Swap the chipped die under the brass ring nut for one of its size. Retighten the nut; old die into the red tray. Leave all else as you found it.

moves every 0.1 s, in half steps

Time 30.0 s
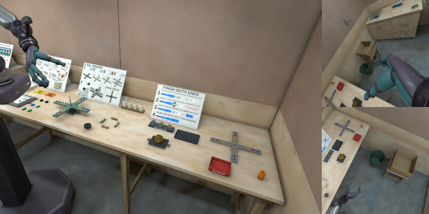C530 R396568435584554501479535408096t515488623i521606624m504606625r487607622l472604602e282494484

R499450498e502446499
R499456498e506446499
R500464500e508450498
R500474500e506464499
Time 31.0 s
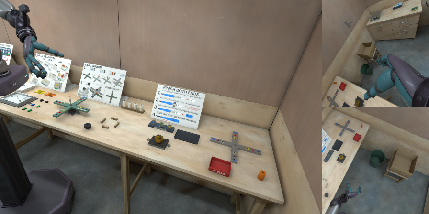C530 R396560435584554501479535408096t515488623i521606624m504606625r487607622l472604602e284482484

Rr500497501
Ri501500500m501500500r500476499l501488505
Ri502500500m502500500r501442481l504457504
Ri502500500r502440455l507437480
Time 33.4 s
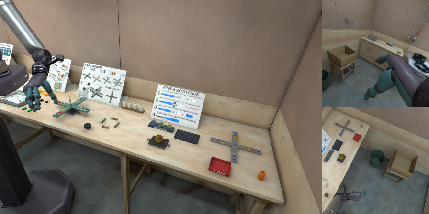C530 R389601420534589468491470405096t515488623i523606624m506606625r490540567l478539560e324488472

R511582495453464537500e623566475
R518584505456458533500e620576483
R524584518458454528500e617584486
R526588532462450524500e611592489
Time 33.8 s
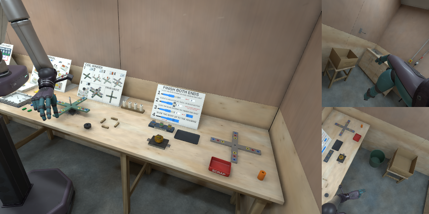C530 R392615421526584453521447418096t515488623i523606624m506606625r490540567l478539560e345500469

R528590547467448519500e604598492
R525592559474444516500e593602497
R519592570479444512500e586606500
R512592580486444508500e576606503
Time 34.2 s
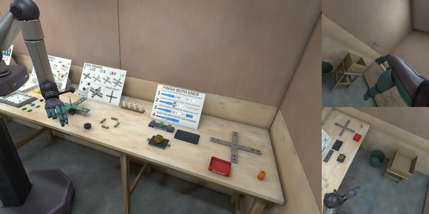C530 R397630431534579449550439439096t515488623i523606624m506606625r490540567l478539560e361517468

R505592588492446506500e568606504
R498588591497448503500e557604505
R489580591503450501500e547602507
R481572588506454499500e540592506
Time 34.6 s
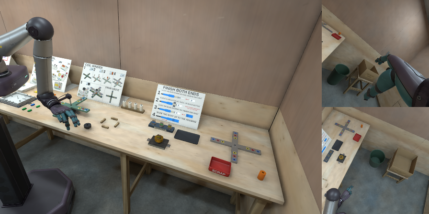C530 R398645447546579460567439458096t515488623i523606624m506606625r490540567l478539560e372534469

R476564581509460500500e531584506
R474554573509466500500e524574504
R474546564509472500500e519564507
R476536553509476500500e513552505
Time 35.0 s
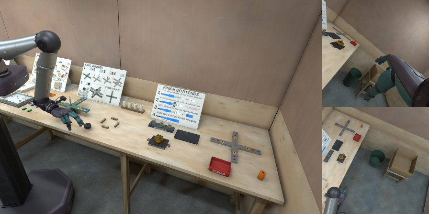C530 R394655460553581474575441469096t515488623i523606624m506606625r490540567l478539560e376548470

R480526542508482498500
R484518527506488499500
R490510516
hold
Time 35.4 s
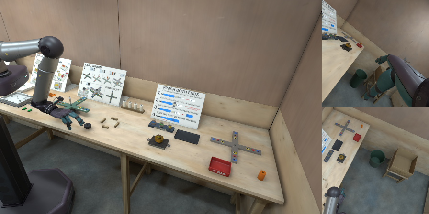C530 R392658465555581480577442473096t515488623i523606624m506606625r490540567l478539560e378554471

hold
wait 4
R497496497
hold
hold
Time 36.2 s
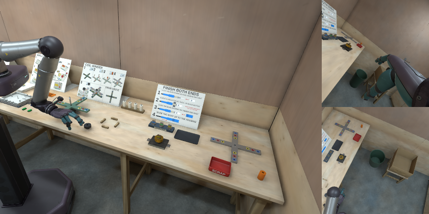C530 R391658465555581480577442473096t515488623i523606624m506606625r490540567l478539560e378554471

hold
hold
B501498502
B503493505
B505487510
